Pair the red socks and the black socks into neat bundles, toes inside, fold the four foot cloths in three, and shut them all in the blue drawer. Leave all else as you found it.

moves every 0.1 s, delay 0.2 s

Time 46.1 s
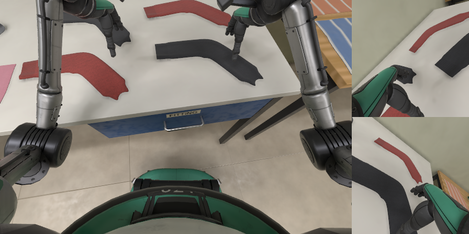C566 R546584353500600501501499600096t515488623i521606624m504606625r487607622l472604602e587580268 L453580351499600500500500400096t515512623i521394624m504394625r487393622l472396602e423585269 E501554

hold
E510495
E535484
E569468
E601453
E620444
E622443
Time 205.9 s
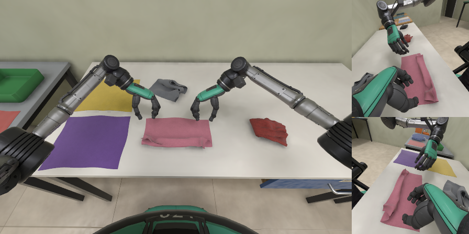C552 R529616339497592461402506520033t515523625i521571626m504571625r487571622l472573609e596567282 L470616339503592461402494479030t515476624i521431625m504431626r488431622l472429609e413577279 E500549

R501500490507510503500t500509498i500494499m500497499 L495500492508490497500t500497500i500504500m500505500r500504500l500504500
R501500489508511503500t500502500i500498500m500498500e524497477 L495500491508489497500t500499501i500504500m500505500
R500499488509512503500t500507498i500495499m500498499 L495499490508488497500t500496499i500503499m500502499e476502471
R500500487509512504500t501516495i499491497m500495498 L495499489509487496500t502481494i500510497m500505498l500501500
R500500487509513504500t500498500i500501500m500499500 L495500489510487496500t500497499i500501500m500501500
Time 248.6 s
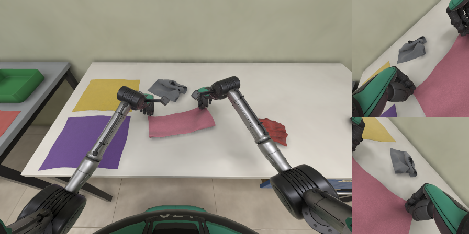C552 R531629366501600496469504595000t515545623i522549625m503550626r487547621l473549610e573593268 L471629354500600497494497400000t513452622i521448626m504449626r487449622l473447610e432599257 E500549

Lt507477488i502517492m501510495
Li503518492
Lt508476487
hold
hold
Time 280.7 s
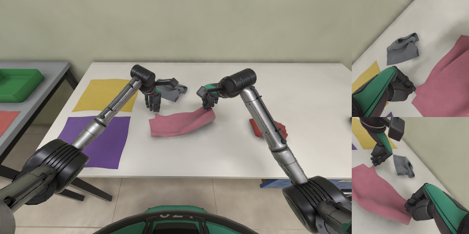C552 R533613352501600496469504595000t515545623i522549625m503551626r487547621l473549610e579595262 L477630359497595469491469405000t512448621i520451625m503449625r487450622l472447609e432585279 E500549

L498500499503493501500t503523503i501482500m501489500r500485500l500487500
L498499498503492501500t502526504i501484501m501486501r501490499
L499500498504491500500i500486501r500492500l500492500
L499500497505491500500m500493500l500495500
L499500498505490501500r500497500
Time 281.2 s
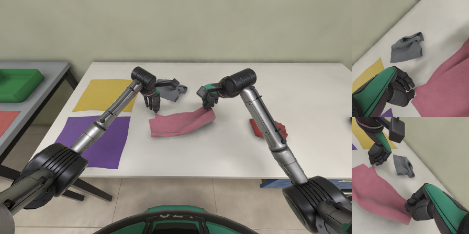C552 R533613352501600496469504595000t515545623i522549625m503551626r487547621l473549610e579595262 L477629359500597475505475403022t515471624i522434625m504435625r488434621l472433610e432588277 E500549

L499500498504490501500m500498500
L499501498504489501500
L499501498505489501500
L500501498505489501500
L500500498505489501500
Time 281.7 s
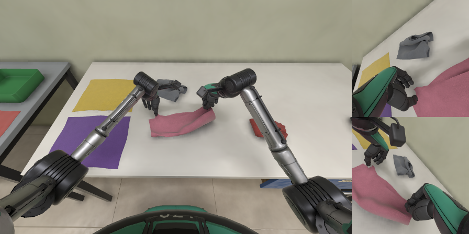C552 R533613352501600496469504595000t515545623i522549625m503551626r487547621l473549610e579595262 L476630358503599484523484404028t515474624i521432625m504432625r488431621l472430610e432590273 E500549

L500501498505490501500
L500503498504490501500
L500504499504491501500
L500506499503492501500
L500508499503493502500
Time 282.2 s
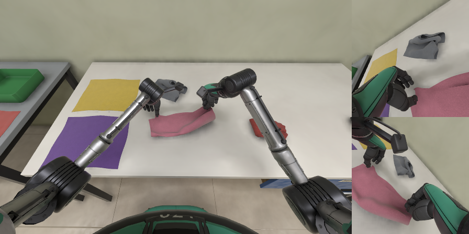C552 R533613352501600496469504595000t515545623i522549625m503551626r487547621l473549610e579595262 L476631358503600492540492409028t515474624i521432625m504432625r488431621l472430610e434592271 E500549

L500508499502493502500
L500507499502494501500
L501504500
hold
hold
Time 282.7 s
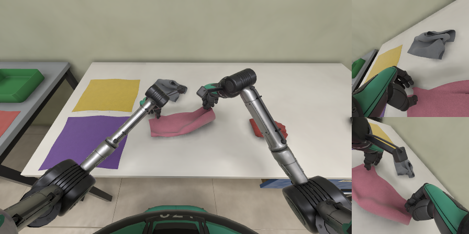C552 R533613352501600496469504595000t515545623i522549625m503551626r487547621l473549610e579595262 L476635357502600497551496414028t515474624i521432625m504432625r488431621l472430610e436594270 E500549

hold
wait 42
L500502499
L500505499
L500507499
L501506499
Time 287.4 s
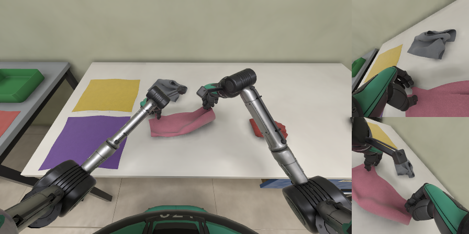C552 R533613352501600496469504595000t515545623i522549625m503551626r487547621l473549610e579595262 L476636357502600497551497414028t515474624i521432625m504432625r488431621l472430610e437594269 E500549

hold
L500501500
hold
L500501500t501501500
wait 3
L500501500t501496500i500504500m500504500r500504500l500505500
L499501501t500496500r500505500
L499501502t500496500i500505500m500505500r500505500l500506500
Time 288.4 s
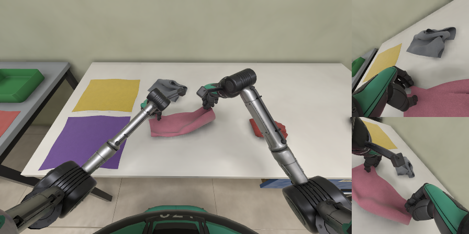C552 R533613352501600496469504595000t515545623i522549625m503551626r487547621l473549610e579595262 L477637357502600497551497414027t515474624i521432625m504433625r488432621l472431610e437594269 E500549

L498501502t500496500i500505500m500505500r500505500l500506500
L498501502t500496500i500505500m500505500r500505500l500506500
L498501502t500496500i500505500m500505500r500505500l500506500
L498501502t500495500i500505500m500505500r500505500l500506500
L498501502t500495500i500505500m500505500r500505500l500506500
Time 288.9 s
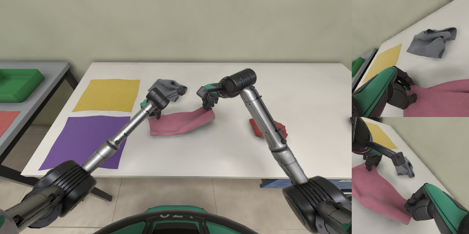C552 R533613352501600496469504595000t515545623i522549625m503551626r487547621l473549610e579595262 L476637358502600497550496414013t515469624i521441625m504441625r488441622l472442610e437594270 E500549

L498501503t500495500i500505500m500505500r500505500l500506500
L498501503t500494500i500505500m500505500r500505500l501506499
Lt501493500i500506500m500505500r500505500
Lt501493500i500506500m500505500r500505500
Lt501492499i500506498m500506499r500505500l500501500
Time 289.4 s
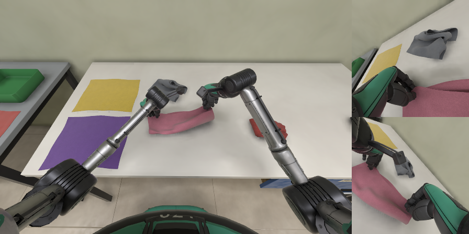C552 R533613352501600496469504595000t515545623i522549625m503551626r487547621l473549610e579595262 L476637359502600497550496414000t514463625i521448626m504449626r488449622l473450609e437593270 E500549

L498502500i500503499m500502499r500503500
Lt502479492i499509496m501505497
Lt504465484i497516492m501508495
Lt506457476i497521489m501511494
hold
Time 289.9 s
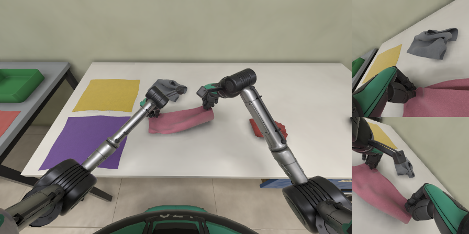C552 R533613352501600496469504595000t515545623i522549625m503551626r487547621l473549610e579595262 L476637359502600497550496414000t514460625i522452625m504452625r488453622l473451609e437593270 E500549

Lt506463479
hold
hold
hold
Li497524488
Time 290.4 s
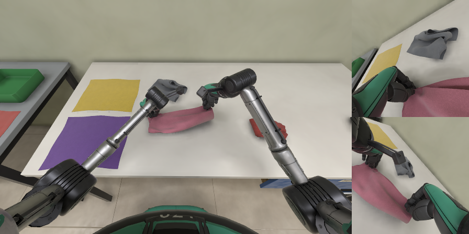C552 R533613352501600496469504595000t515545623i522549625m503551626r487547621l473549610e579595262 L475637359502600497550497414000t514455624i522449626m505454624r488453622l473451609e437593270 E500549

hold
hold
hold
Lt506465479
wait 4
L499499500
L499497500
L499495500e495497504
L500493500e493495506
L500493499
L500492499
L500492499
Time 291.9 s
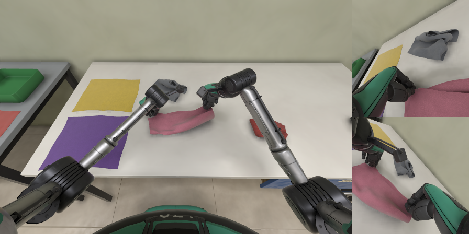C552 R533613352501600496469504595000t515545623i522549625m503551626r487547621l473549610e579595262 L475635359502600497551497414000t514454624i522449626m505454624r488453622l473451609e435592272 E500549

L500492499
L500494499
L500495499
L500497500
hold
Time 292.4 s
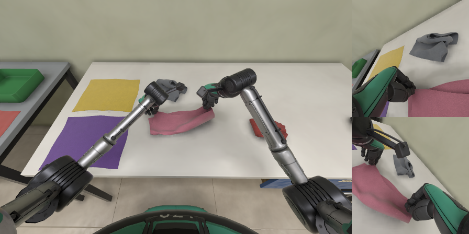C552 R533613352501600496469504595000t515545623i522549625m503551626r487547621l473549610e579595262 L475631358502600497550497414000t514454624i522449626m505454624r488453622l473451609e434592272 E500549

hold
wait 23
R500499499501500500500 L499497498500501500500
R500497498502500500500 L498494497501502501500
R500496497502500501500 L497492496502503501500
R500496497502500501500 L497491496503504501500
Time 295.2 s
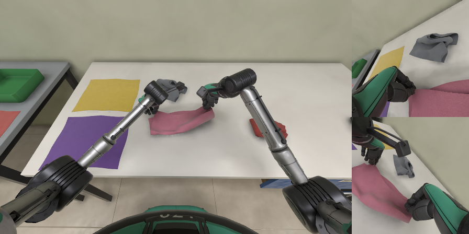C552 R533613352501600497469503595000t515545623i522549625m503551626r487547621l473549610e579595261 L475630358502600497550497413000t514454624i522449626m505454624r488453622l473451609e433592271 E500549

R500495497503500501500 L496490496503504501500
R500495496503501501500 L496489495503505501500
R500494496503501501500 L495488494503505501500
R500494496503501501500 L495487493503505501500
R500493495504501501500 L495486493503506502500
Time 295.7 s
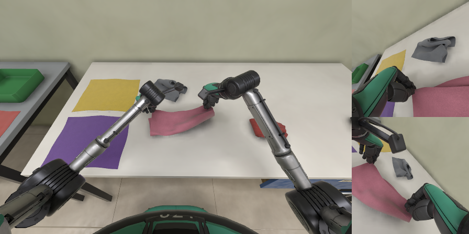C552 R533610350499600502469498595000t515545623i522549625m503551626r487547621l473549610e580596259 L473625356500600502543502410000t514454623i522449626m505454624r488453622l473451609e428592269 E500549

R500493495504501501500 L496486493504507502500
R500493494504501501500 L496486492504506502500
R500493495504501501500 L496485492504506502500
R500493494504500501500 L496485492504506501500
R500492494505500502500 L496485491504506501500e483496494
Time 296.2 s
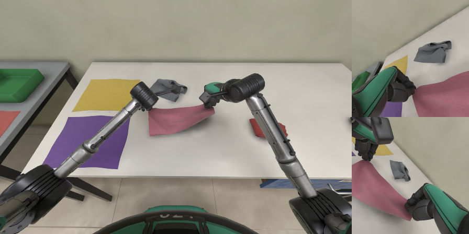C552 R533607348497600509471490595000t515545623i522549625m503551626r487547621l473549610e582597254 L471618352497600509533510406000t514454623i522449626m505454624r488453622l473451609e421592265 E500549

R500492494505501502500 L496485490505506501500
R500493493505501502500 L496484490506505501500
R500493493505501501500 L496485490506504501500
R500493493506501501500 L497486490505504501500
R500493494506501501500 L497486491505504501500
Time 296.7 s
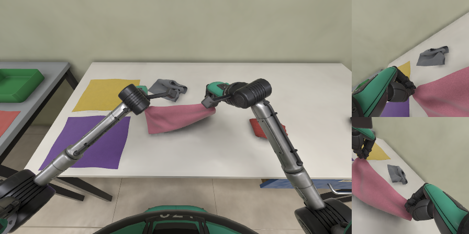C552 R533602345494598519473480594000t515545623i522549625m503551626r487547621l473549610e583598249 L469609347496598520522520405000t514454623i522449626m505454624r488453622l473451609e413591261 E500549

R500493493505501502500 L497486491505504501500
R500493493505501502500 L497488490505504501500
R499494494505500501500 L498488490505504501500
R499495494504500501500 L498488491505503501500
R500495494504501501500 L498489492504503501500
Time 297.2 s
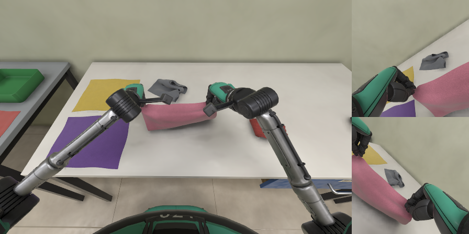C552 R532599342492596528475471592000t515545623i522549625m503551626r487547621l473549610e585599243 L468603343496596528515529405000t514454623i522449626m505454624r488453622l473451609e407589257 E500549

R500495495504501501500 L499491493504503501500
R500495496503500501500 L499492493503502501500
R500496496503500501500 L499493493503502500500
R499497496 L499494495502502500500
R499498498501501500500
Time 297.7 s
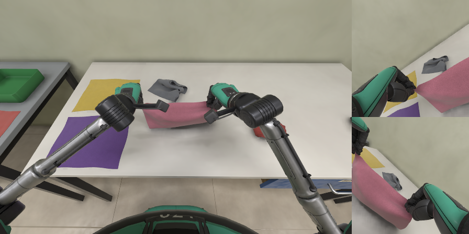C552 R532597340491593534476464590000t515545623i522549625m503551626r487547621l473549610e585599238 L467597339496593535510535407000t514454623i522449626m505454624r488453622l473451609e403588254 E500549

L500498499501500500500
R500500500 L500499500
L500500500
hold
hold
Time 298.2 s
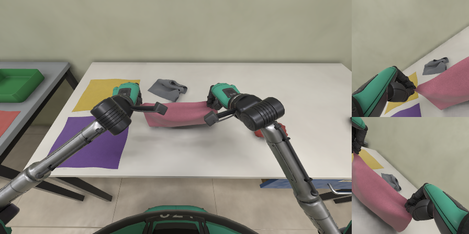C552 R532596339491593536477463590000t515545623i522549625m503551626r487547621l473549610e585599237 L467596338497593537509537408000t514454623i522449626m505454624r488453622l473451609e402587253 E500549

hold
hold
hold
hold
hold
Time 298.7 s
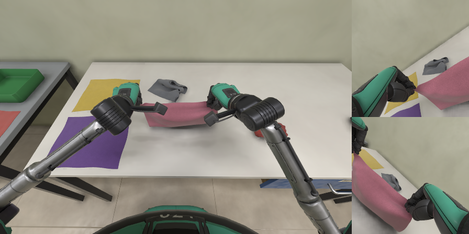C552 R532596339491593536477463590000t515545623i522549625m503551626r487547621l473549610e585599237 L467596338497593537509537408000t514454623i522449626m505454624r488453622l473451609e402587253 E500549

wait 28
B496500500
B484500500
B468500501
B454500502
B448500502
B448500502
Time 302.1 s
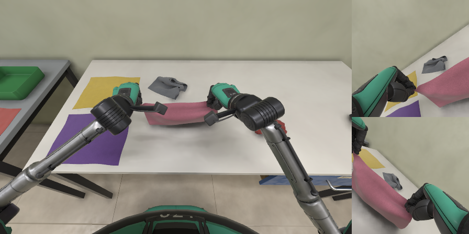C553 R532597338491593535477464590000t515545623i522549625m503551626r487547621l473549610e585599232 L467597338497593536509537407000t514454623i522449626m505454624r488453622l473451609e402587248 E500549

B456500501
R500503505500500500500 B469501501
B486501500
R500502505
hold
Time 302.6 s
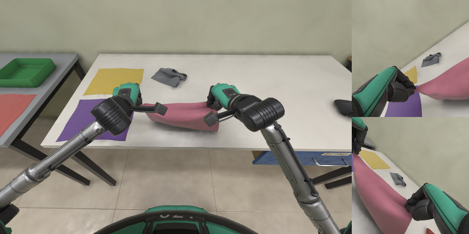C552 R532596339491593537477462590000t515545623i522549625m503551626r487547621l473549610e585600238 L467596339496592538509538408000t514454623i522449626m505454624r488453622l473451609e402587255 E500549

hold
hold
hold
hold
hold
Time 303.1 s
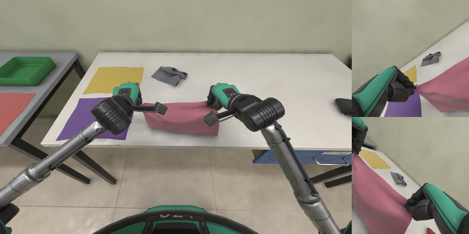C552 R532596339491593536477463590000t515545623i522549625m503551626r487547621l473549610e585599237 L467596338497593537509537408000t514454623i522449626m505454624r488453622l473451609e402587253 E500549

hold
hold
hold
hold
hold
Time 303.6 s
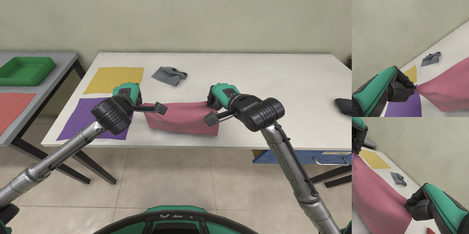C552 R532596339491593536477463590000t515545623i522549625m503551626r487547621l473549610e585599237 L467596338497593537509537408000t514454623i522449626m505454624r488453622l473451609e402587253 E500549

hold
hold
hold
hold
hold
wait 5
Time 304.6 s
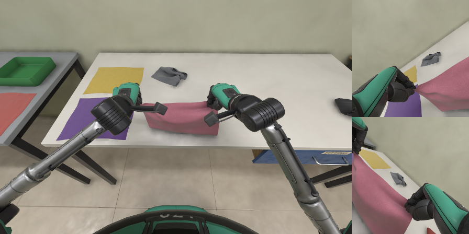C552 R532596339491593536477463590000t515545623i522549625m503551626r487547621l473549610e585599237 L467596338497593537509537408000t514454623i522449626m505454624r488453622l473451609e402587253 E500549

R503504494 L503501496
R507508488 L506502492
R509510485 L509503490
R509510486 L509503491
R507509491499500500500 L507504495499500500500
R504506497497500499500 L504503500497500500500
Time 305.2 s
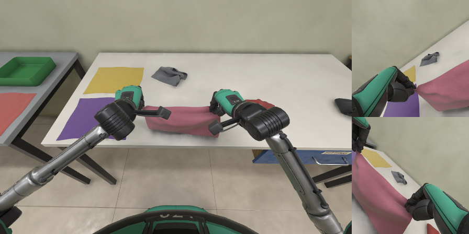C552 R536600333491593536477463590000t515545623i522549625m503551626r487547621l473549610e588598229 L470598335497593537509537408000t514454623i522449626m505454624r488453622l473451609e404589252 E500549

R502504505495500498500 L503503507495500500500
R501502512493500498500 L502502514493501499500
R501501518492500498500 L501501520492501499500
R501501520492500498500 L501501524492500499500
R500502520492501498500 L501502524492501499500
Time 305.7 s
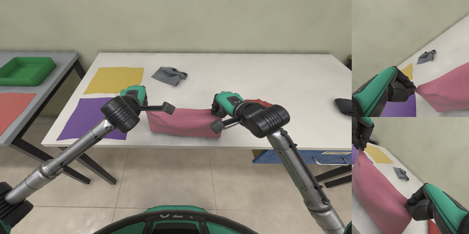C552 R537602337493596527476472593000t515545623i522549625m503551626r487547621l473549610e588598236 L471599339497596528509528404000t514454623i522449626m505454624r488453622l473451609e408589257 E500549

R500503519493501498500 L501503522492501499500
R500505519493501498500 L501505520493501500500
R501507518493501498500 L502508520494501500500
R501509518494501498500 L501511520494501499500
R501512518494501499500 L501513519494501499500
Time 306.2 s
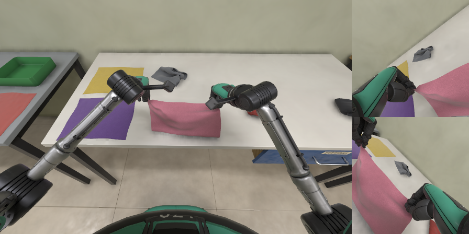C552 R537605347497599513477487597000t515545623i522549625m503551626r487547621l473549610e584597251 L472603352499599513507513401000t514454623i522449626m505454624r488453622l473451609e415588267 E500549

R501513517494501499500 L501514519494501499500
R501513517494501499500 L502515518494501500500
R501514517494501498500 L502516517493502500500e508494513
R501515516494501498500 L502516517494502499500
R501514515495501499500 L501515516495501499500
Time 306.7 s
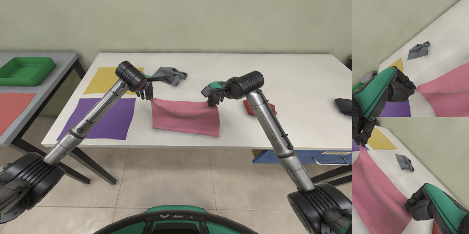C552 R537613356500600501479499598000t515545623i522549625m503551626r487547621l473549610e580595260 L473611361500600501505501400000t514453623i522449626m505454624r488453622l473451609e420586273 E500549

R502514514495502499500 L501515514495501500500
R501515513496502499500 L501516513495502500500
R501515513496501499500 L502517512496502500500
R501515512496501499500 L501516512496502500500
R501514512496501499500 L502516511496502500500
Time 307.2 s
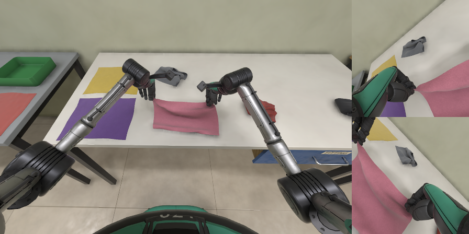C552 R538620362501600492481508598000t515545623i522549625m503551626r487547621l473549610e576593268 L473619367500600492503492400000t514453623i522449626m505454624r488453622l473451609e425584278 E500549

R501514510496501499500 L501515510496502500500
R501513509497501499500 L501514509497501500500
R501512507498501499500 L500514508498500500500
R501511506498500500500 L501513507498500500500
R501510505499500500500 L500512505
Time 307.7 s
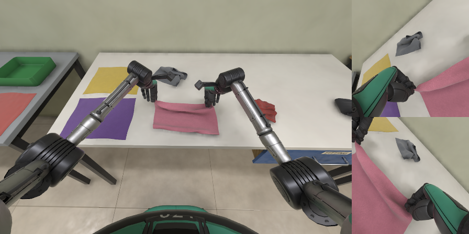C552 R539627367503599485483515597000t515545622i522549625m503551626r487547621l473549610e572590273 L474627372500599486500486401000t514453623i522449626m505454624r488453622l473451609e431582282 E500549

R500510505499500500500 L501510505499500500500
R500508504 L500509504499500500500
R500506503499500500500 L500508503499500500500
R500504501 L500505502
hold
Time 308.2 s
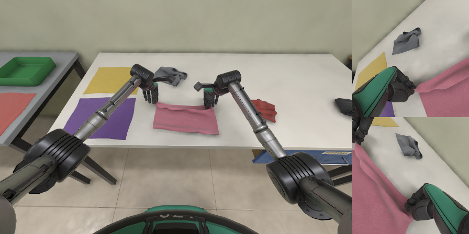C552 R539632370503598483483517597000t515546622i522549625m503551626r487547621l473549610e570589275 L474633375500598483500483402000t514453623i522449626m505454624r488453622l473451609e434581284 E500549

hold
hold
hold
hold
hold
hold
hold
hold
hold
hold
hold
hold
hold
hold
hold
hold
hold
hold
hold
hold
hold
hold
hold
hold
hold
hold
hold
hold
Rm502487493
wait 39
R500499503 L500499503
R501499506 L500499506
R501499508 L501499509
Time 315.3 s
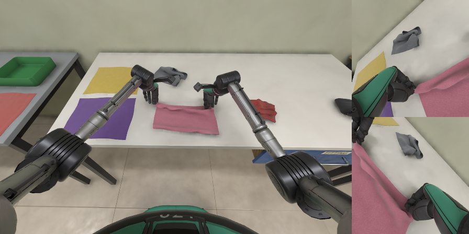C552 R539633370503598483483517597000t515546622i522549625m503551626r487547621l473549610e570589275 L474633375500599483500483401000t514453623i522449626m505454624r488453622l473451609e435581285 E500549

R501500510 L500499511
R501499511 L500499513
R501499511 L500499514
R501499511 L501499514
R501500511e500491510 L501498512
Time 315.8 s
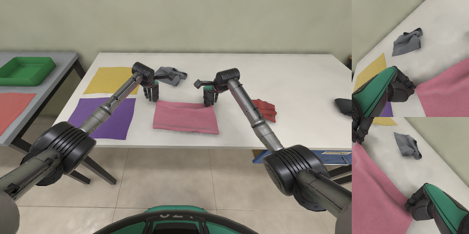C552 R539632375503598483483518597000t515546622i522549625m503551626r487547621l473549610e568586280 L474633381500598483500483402000t514453623i522449626m505454624r488453622l473451609e439576289 E500549

R502499509e503490509 L500499510
R502499507e503492507 L500499508
Re502496503
hold
hold
